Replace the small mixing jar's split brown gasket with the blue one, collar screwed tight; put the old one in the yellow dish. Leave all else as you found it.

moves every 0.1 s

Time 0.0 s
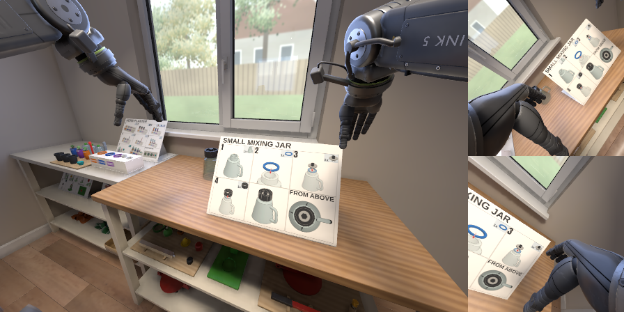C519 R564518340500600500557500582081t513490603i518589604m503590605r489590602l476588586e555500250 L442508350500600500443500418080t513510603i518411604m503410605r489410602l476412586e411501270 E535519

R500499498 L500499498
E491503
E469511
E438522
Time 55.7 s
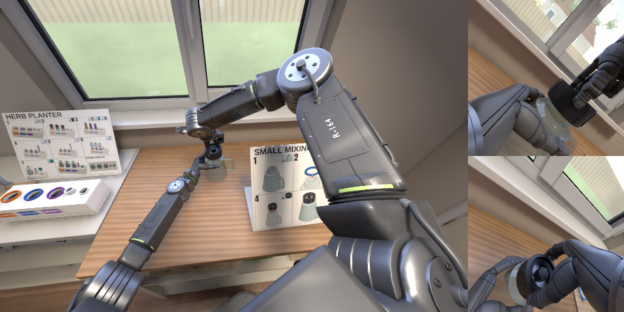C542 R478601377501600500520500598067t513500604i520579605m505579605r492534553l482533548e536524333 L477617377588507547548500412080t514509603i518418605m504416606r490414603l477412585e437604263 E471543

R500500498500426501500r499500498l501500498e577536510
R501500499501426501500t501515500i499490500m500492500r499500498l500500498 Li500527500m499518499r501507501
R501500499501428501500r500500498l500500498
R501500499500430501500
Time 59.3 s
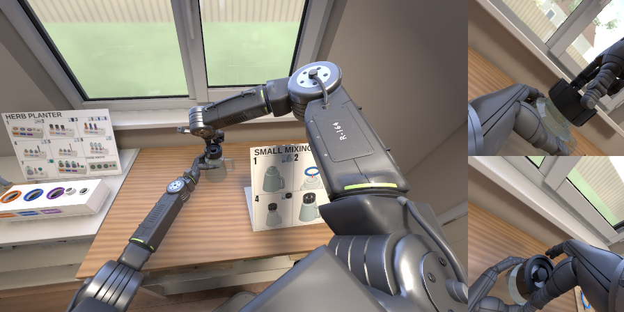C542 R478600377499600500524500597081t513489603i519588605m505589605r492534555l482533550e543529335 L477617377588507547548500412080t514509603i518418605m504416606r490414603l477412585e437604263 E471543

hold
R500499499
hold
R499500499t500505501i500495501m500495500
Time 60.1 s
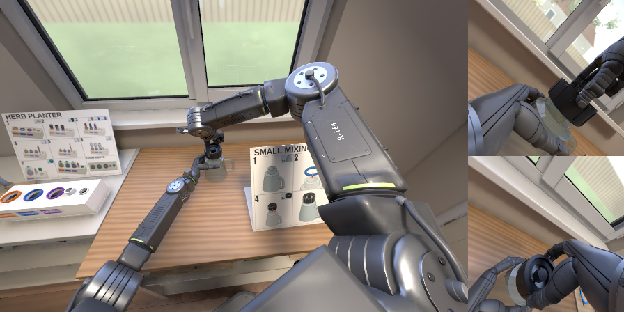C542 R478600377500600500526500597069t513498604i520579605m505579605r492534555l482533550e541529335 L477617376588507547548500412080t514509603i518418605m504416606r490414603l477412585e436604263 E471543

R500501498t500507501i500501501m500498500l500500499
R499501499500490500500t500512501i500497501m500495500r500500498l500500498
R499501499500468500500t500515501i499493501m500493500l501500498
R500500499500447500500m500492500r500500498l501500498
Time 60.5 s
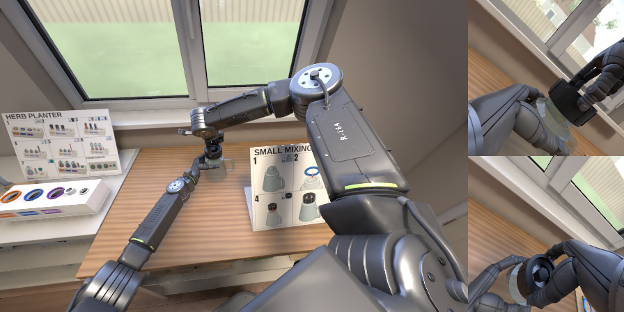C542 R478601377500600499508501600067t513500605i520579606m504579605r492534553l482533548e543530335 L477617377588507547548500412080t514509603i518418605m504416606r490414603l477412585e437604263 E471543

R500500499500433500500t501515501m501492500r500500498l501500498
R501500499500428501500r500500498l500500498
R500500498500429501500r500500498l500500498
R500500499500432502500i500495501r500500498l500500498
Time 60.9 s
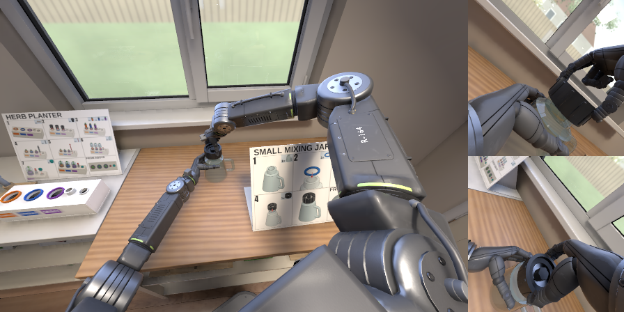C542 R478601377502600498437502577067t513501605i520580606m505580605r492534551l482533546e558533335 L477617377588507547548500412080t514509603i518418605m504416606r490414603l477412585e436604263 E471543

R500500500501434502500
R500500500501434502500t500513501i500493501m501490500r500500498l500501498e507540505
R500500500501432502500
R499500500500429503500
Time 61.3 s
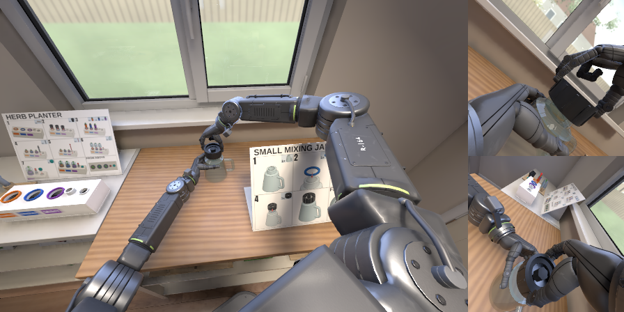C542 R478601377503600501401503516067t514500605i520580606m505579605r492534549l482534544e562543336 L477617377588507547548500412080t514509603i518418605m504416606r490414603l477412585e436604263 E471543

R499500499499426503500t499514500i499495500m500492500r499501499l500501499e454530510
R499500498498426503500e435518509
R499494498498442503500e441503504
R499486498499465502500t497513500i499494501m501491500r500501499e459493502
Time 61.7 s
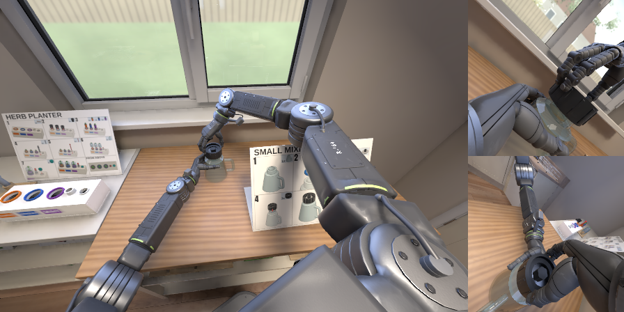C542 R478600377500600500416500446067t514500605i520580606m505579605r491535548l482535543e548550338 L477617377588507547548500412080t514509603i518418605m504416606r490414603l477412585e437604263 E471543

R499479498e477482500
R499473498e488477498
R500474498e491478499
R500478498e493481498
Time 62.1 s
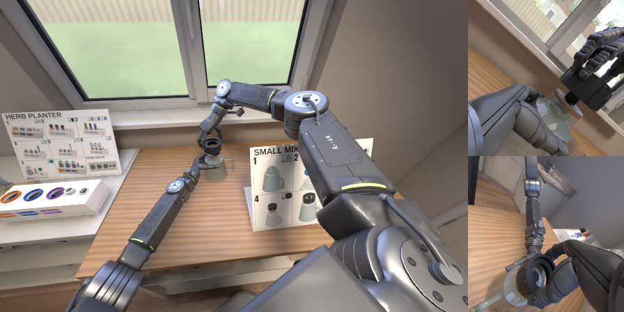C542 R478593377500600500421500439067t512500605i520579606m506579605r492536547l482535543e543544338 L477617377588507547548500412080t514509603i518418605m504416606r490414603l477412585e436604263 E471543

R500485498t501514501m500491500r500501499e495487498
hold
hold
hold
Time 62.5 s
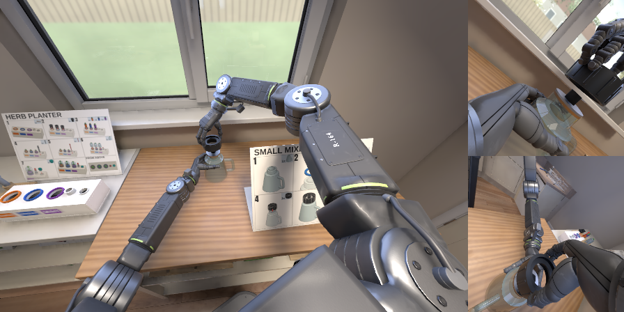C542 R478590377500600500421500439067t512500605i520580606m505579605r492536547l482535543e542540337 L477617376588507547548500412080t514509603i518418605m504416606r490414603l477412585e436604263 E471543

R500498499
hold
Rt502514500
R500499498
hold
Lt498473502i500523501m500515500r500507501
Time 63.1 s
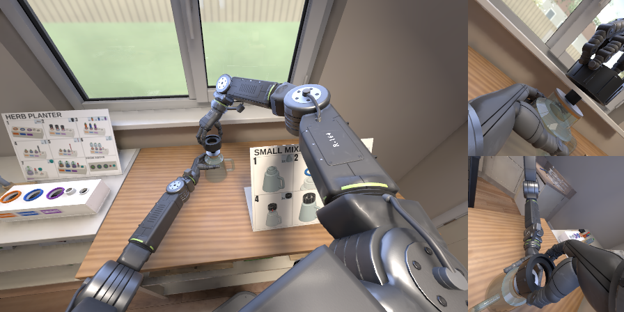C542 R478590377500600500421500439067t514500605i520580606m505579605r492536547l482535543e542540337 L477617376588507547548500412080t514509603i518418605m504416606r490414603l477412585e436604263 E471543

R502491494500502500500 Lt499489502i500510501m500506500r500503501
R505482489500506500500 Lt500501500i499500500m500499500r500499500
R511473476500512500500 Lt500501500i499499500r500499500l500499499
R518468462500518500500e559473487 L499498498t500501500i500498500m500499500r500498500l500498498
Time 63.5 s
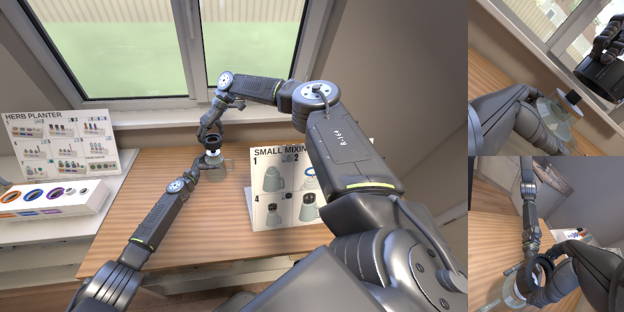C542 R479586374500600500417500444067t514500605i520580606m505579605r492536547l482535543e548537336 L477617376588507547547500412080t514513602i518416605m504414606r490412603l477412585e437604263 E471543

R522469448500522500500t499513501e569473481 L493496494t499500500i500498500m500498500r500498499l500497498
R522472439499524501500e569480477 L485493490t500502499i500496499m500495498r500495498l500495497
R516476435499525501500e561488476 L476491486t499507497i500490496m500489495r500492495l500492494
R510479435499525501500e551491476 L470489483t500509494i500485492m500488493r500485490l498489490
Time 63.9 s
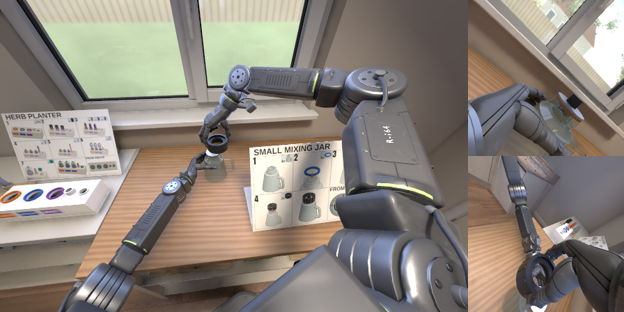C542 R486577358500600501406501466067t513500605i520579606m505579605r492536547l482535543e570529330 L473616375588507548548500412080t514516601i518411604m504409604r490407601l477406581e431604261 E471543

R501484437499526500500e536487478 L465485481t499512492i500484490m500483489r500484489
R493488439499526500500e522482482 L462480480500501500500t498512490i500485489m500488492l498493493
R482495444499526501500e506481489 L458471480500502500500t499508492i500490492m500490492r500493494
R472502452499525501500e489480497 L454464480500503500500t500504495l499498497
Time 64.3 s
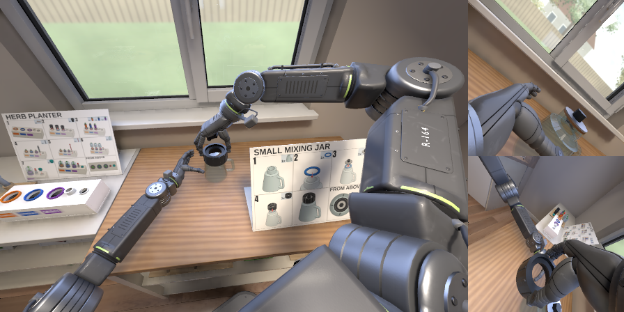C542 R485573339501600501400501495067t513500605i520579606m505579605r492536547l482535543e579524324 L461611369588507547547500412080t512530591i518392591m504392593r490391589l474395571e416601256 E471543

R468515466499525501500e475484505 L454461481r500498498
R468527480499525501500e468490511 L457462483500503499500
R481540491499526501500e475504514 L466468486
R496547499500526501500e486516514 L475476490
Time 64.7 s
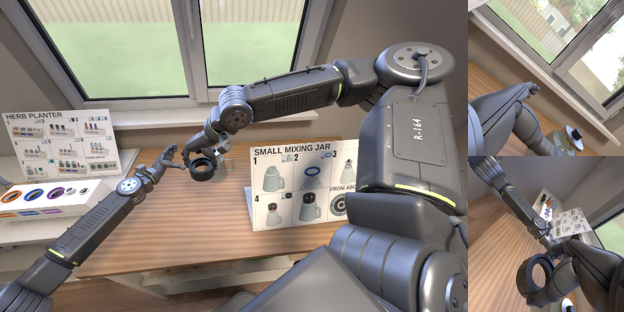C542 R476580331501600500403501523067t513500605i520579606m505579605r492536547l482535543e572520326 L448599364589507545545500411080t513531589i518390590m504389591r490389588l475396572e402592251 E471543

R511551502500526501500e498530513 L485485493501502500500
R520552503500526501500e506537511 L493491496
R524554502500526501500e508541510
R524555501500526501500 L500498499500500500500
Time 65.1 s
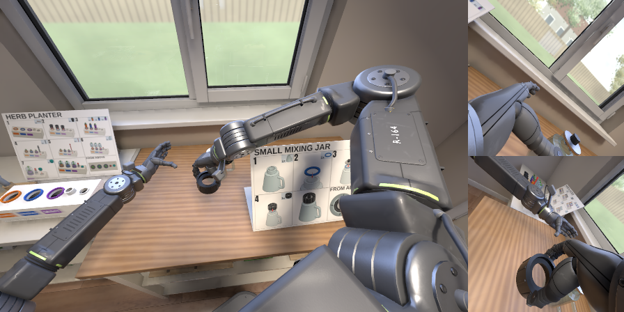C542 R480597332500600499413500549067t513500605i520579606m505579605r492536547l482535543e572530330 L444595362590507544544500410080t513531589i518390590m504389591r490389588l475396572e399590249 E471543

R522558499501526500500
R520560498501526500500
R516559498501524500500e486538510
R512555498501522500500e484535510
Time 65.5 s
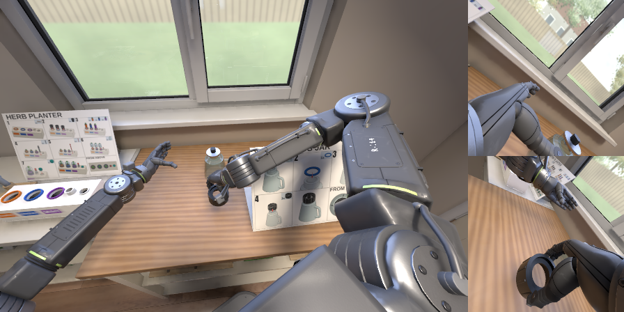C542 R487616332500600500430500572067t513500605i520579606m505579605r492536547l482535543e571543333 L444595362590507544544500410080t513531589i518390590m504389591r490389588l475396572e399589249 E471543

R507546498500517500500e482530508
R503536498500512500500e484523507
R502527499
R501520499
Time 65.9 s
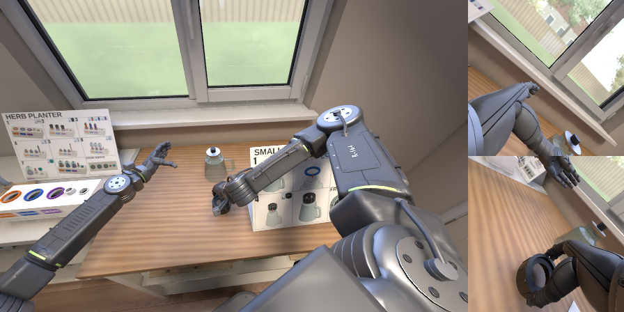C542 R488629332500600499443500582067t513500605i520579606m505579605r492536547l482535543e567551335 L444595362590507544544500410080t513531589i518390590m504389591r490389588l475396572e399589249 E471543

R501513499
R500507499501501500500
R500502499
hold
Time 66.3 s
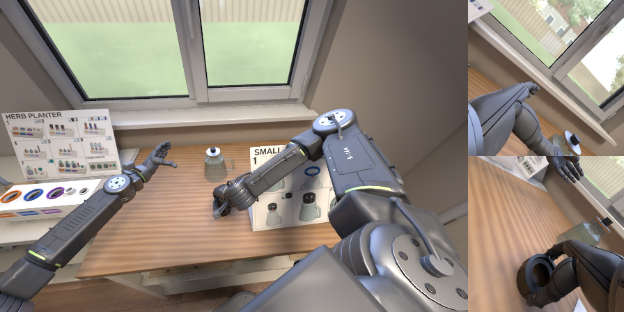C542 R489633332500600500444500583067t513500605i520579606m505579605r492536547l482535543e565554335 L444595362590507544544500410080t513531589i518390590m504389591r490389588l475396572e399589249 E471543

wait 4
L501499499
hold
hold
hold
Rt501508501i499497501m500495500
Rt500501500i500499500m500499500
Rt500499500i500501500m500501500
R500498499t500499500i500502500m500502500
R500489499t500498500i500502500m500502500
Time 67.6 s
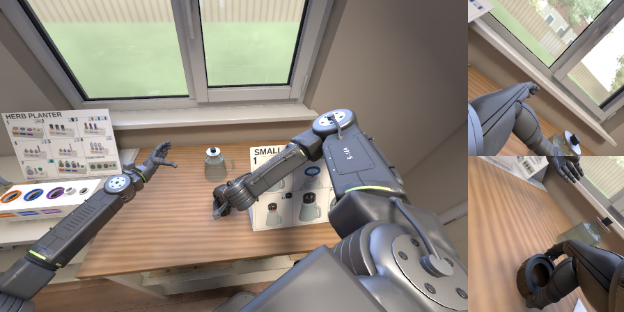C542 R489633332500600500444500583071t513498605i520581606m505581605r492536547l482535543e566554335 L444595362590507544544500410080t513531589i518390590m504389591r490389588l475396572e399589250 E471543

R499476500500502500500t500498500i500502500m500503500
R494460505500505500500t500493499i500505499m500508500r500499502l500500501e501476500
R489447511500509500500i500506499r500499503l500499503e494469500
R483440519500510500500t500495499m500505500r500498506e491465500
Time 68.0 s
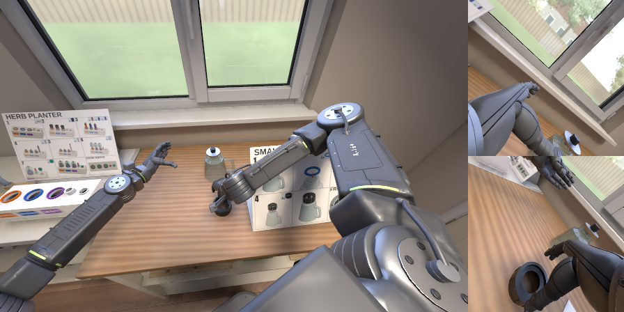C542 R488625333500600500446500584081t513493604i520585605m505586606r492536548l482535543e566548335 L444595362590507544544500410080t513531589i518390590m504389591r490389588l475396572e399589249 E471543

R479439526500509500500i500502499r500500504l500498504e488465499
R479439531500506500500r500500503l500500503
R482440536500504500500r500500502
R489444542500504500500i500503499l500500501
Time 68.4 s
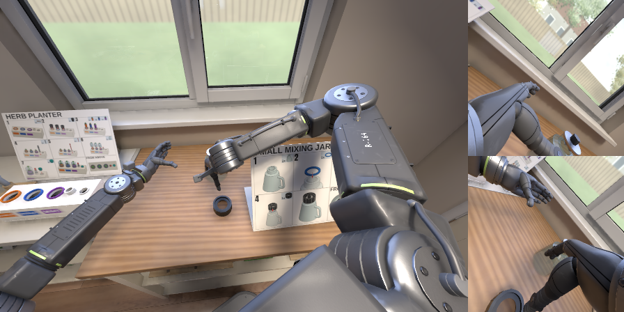C542 R481603343500600500455500589081t513490603i520585606m505589606r492535553l482534548e564537334 L444595362590507544544500410080t513531589i518390590m504389591r490389588l475396572e399589249 E471543

R495451550500504500500r500500501l500500501
R499465558500506500500r500500501e500487497
R500479564501509500500l501500501
R499493563501511500500
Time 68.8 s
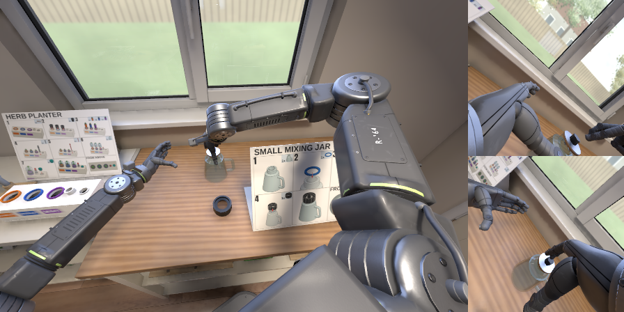C542 R479591361500600499460501592081t513490603i520587605m505589606r492535554l482534549e564532333 L444595362590507544544500410080t513531589i518390590m504389591r490389588l475396572e399589250 E471543

R496504556501512500500r500499501
R496512539501510500500l500499501
R497516522
R499513509
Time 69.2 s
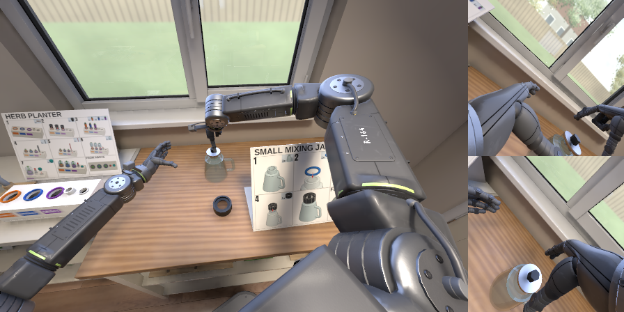C542 R478593375500600499471501596081t513490603i520587605m505589606r492534555l482533550e558534335 L444595362590507544544500410080t513531589i518390590m504389591r490389588l475396572e399589249 E471543

R500508503501502500500
hold
hold
hold
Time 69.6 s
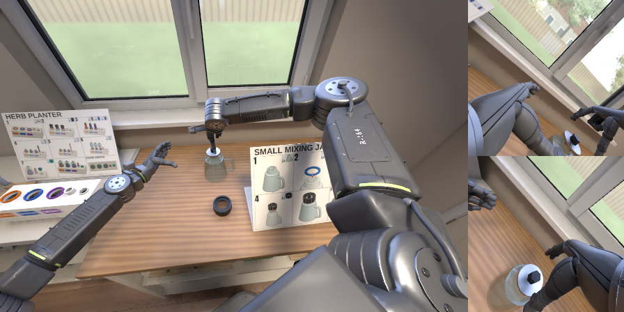C542 R478595377500600500473500596081t513490603i520587605m505589606r492534555l482532550e557535335 L444595362590507544544500410080t513531589i518390590m504389591r490389588l475396572e399589249 E471543

hold
R500503498t500505501i500495500m500495499
R500507498t500511501i500489500m500489499
R501511497t500511501i500490500m500488500e498502501
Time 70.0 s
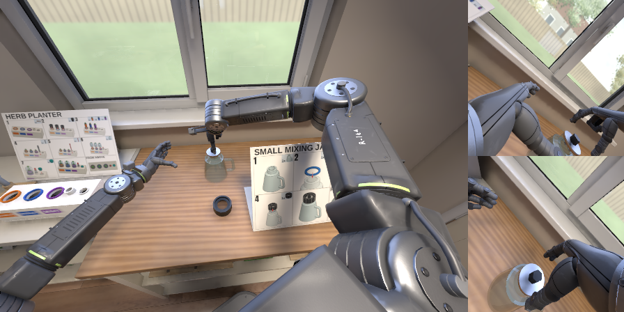C542 R478596377500600500473500596070t513497605i520578607m505581605r492534555l482532550e557536335 L444595362590507544544500410080t513531589i518390590m504389591r490389588l475396572e399589249 E471543

R501513497t500512500i500494499m500487501
R500513498t500511500i500493499m500487500
R500512498t500512500i500489500m500488500
R500509499t500512500i500489500m500488500
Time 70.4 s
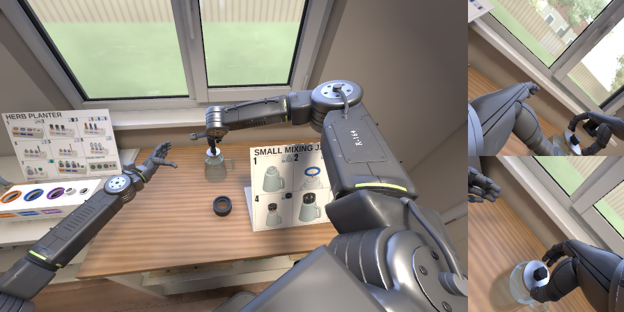C542 R478601376500600500472500596043t513511605i520568606m505566605r492534555l482532550e557537336 L444595362590507544544500410080t513531589i518390590m504389591r490389588l475396572e399589249 E471543

R500506499t500511500i500488500m500488500
R500503499501500500500t500510500i500487500m500488500
Rt500510500i500487500
R500500498t500510500i500494500m500495500
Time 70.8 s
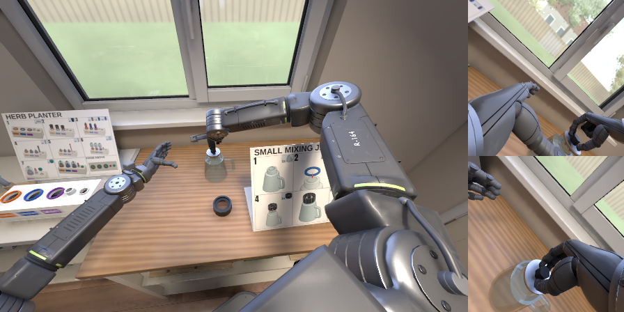C542 R478602376500600500473500596018t513524605i520554606m505554606r492534555l482532550e556538336 L444595362590507544544500410080t513531589i518390590m504389591r490389588l475396572e399589249 E471543

Rt500504500m500500499
Rt500502499i499495499m500496499
Rt501508496i499491497m500492497r500500498l500501498
Rt502515494i498488496m500489496l501500498
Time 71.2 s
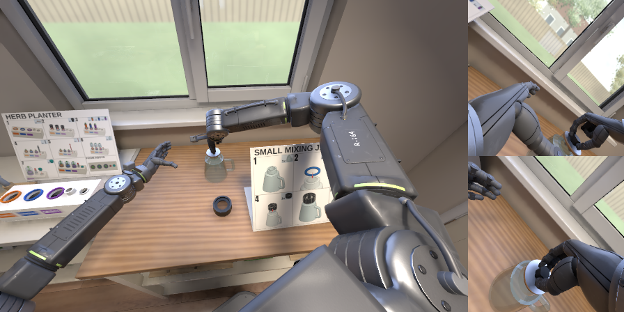C542 R478602376500600500472500596016t513524604i520552606m505553605r492534554l482533549e557538336 L444595362590507544544500410080t513531589i518390590m504389591r490389588l475396572e399589249 E471543

R500498498t502517494i498488496r500500497l501500498
R501490498i498490497l501500498
R500480498r500500498
R498470494r500500498l500500498
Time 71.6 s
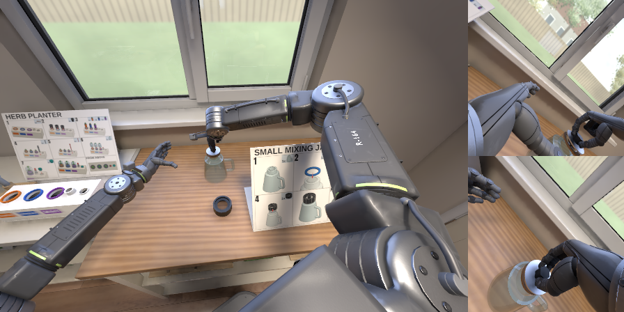C542 R478599376500600500472500596015t513525604i520552606m505552605r492534552l483533547e557537336 L444595362590507544544500410080t513531589i518390590m504389591r490389588l475396572e399589249 E471543

R495466487500501500500r500500498l500500498
R495471470e499483496
R496482452r500500498l500501498e501485496
R502499441e503487496
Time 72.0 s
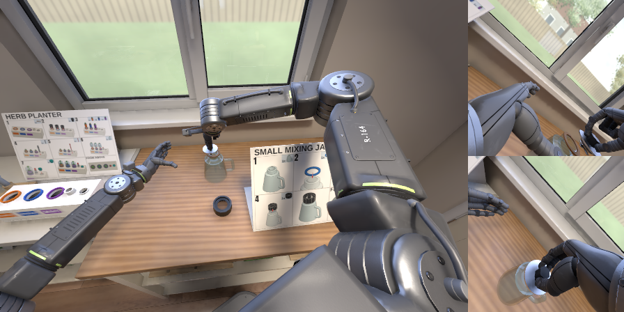C542 R477591366500600501473499596015t513525604i520552606m505552605r492533550l482534545e558532334 L444595362590507544544500410080t513531589i518390590m504389591r490389588l475396572e399589249 E471543

R508516437500500500500e503490497
R512533441r500501499l500501499
R512546447499501500500
R504556459499504500500e481522509
